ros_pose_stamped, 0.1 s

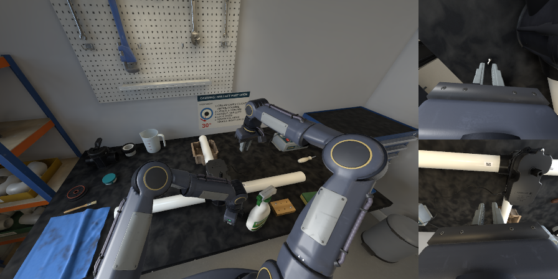R 543 -308 282, 14 2 -99, -13 99 0, 17. L 346 -192 29, 0 0 -100, 81 -59 0, 16. Base. Camera 58 -22 743, 78 -18 -61, -23 -97 0
right_pose: {position: {x: 0.5426, y: -0.3076, z: 0.2824}, orientation: {x: -0.066, y: 0.995, z: 0.004, w: 0.071}}
right_gripper: {position: 0.0170}
left_pose: {position: {x: 0.3460, y: -0.1921, z: 0.0288}, orientation: {x: -0.891, y: -0.454, z: -0.001, w: 0.001}}
left_gripper: {position: 0.0159}
base: {forward: 0.0000, left: 0.0000, turn_left: 0.000}

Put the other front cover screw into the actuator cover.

left_pose: {position: {x: 0.3450, y: -0.1940, z: 0.0231}, orientation: {x: -0.896, y: -0.444, z: -0.001, w: 0.002}}
